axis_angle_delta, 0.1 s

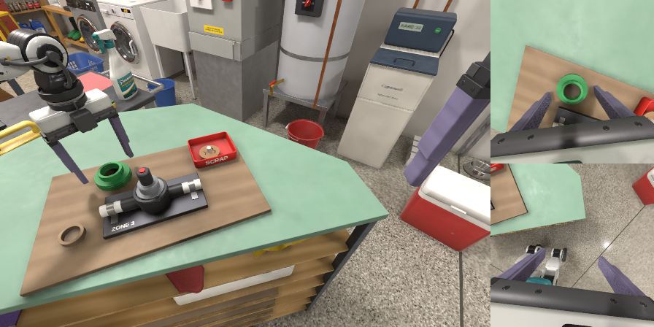R 356 -259 250, 0 0 -100, 0 -100 0, 128. L 521 369 65, 0 0 -100, 81 -58 0, 104. Base. Camera 151 6 455, 71 5 -70, 7 -100 0

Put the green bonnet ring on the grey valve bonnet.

left position: 0.0 0.0 -0.8
base: 0.0 0.0 0.0
